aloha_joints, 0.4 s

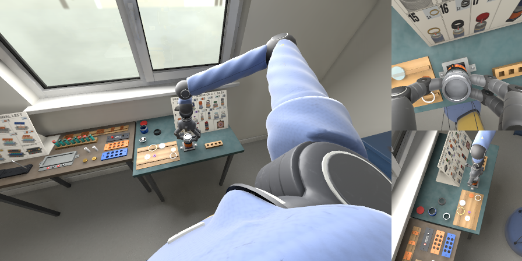R joints 101 54 -120 120 -68 -5 -79, 621 -332 87, 0 0 -100, -61 -79 0, 49, tips 0 -38 163, 15 34 160, -15 33 160. Torso joints 670. Head -35 46. Camera 122 -53 766, 57 -39 -72, -57 -82 0
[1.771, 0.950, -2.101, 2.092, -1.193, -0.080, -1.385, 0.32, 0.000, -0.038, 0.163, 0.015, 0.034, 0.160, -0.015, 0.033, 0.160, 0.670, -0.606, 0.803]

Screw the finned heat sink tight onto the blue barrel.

[1.748, 0.957, -2.055, 2.094, -1.228, -0.087, -0.596, 0.22, 0.000, -0.029, 0.160, 0.015, 0.028, 0.159, -0.015, 0.028, 0.159, 0.665, -0.604, 0.803]
